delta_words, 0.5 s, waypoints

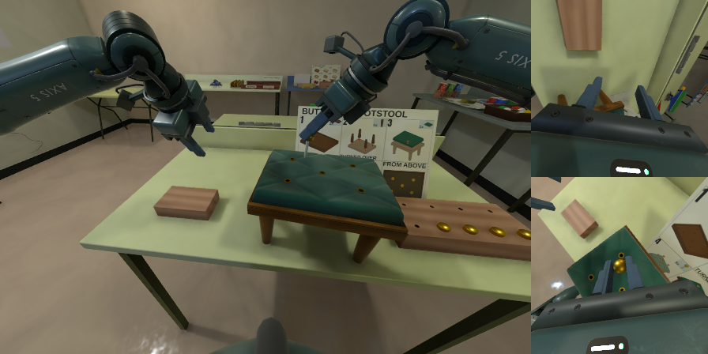R 97 142 377, -47 81 36, 61 0 79, 22. L -147 169 399, 12 84 53, 20 -54 82, 59. Base. Camera 1202, 0 57 82, 100 0 0

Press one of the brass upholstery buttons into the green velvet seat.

R left 25 down 12 away 20 tipaway 0 close 22 L right 0 tipaway 0 B500500500
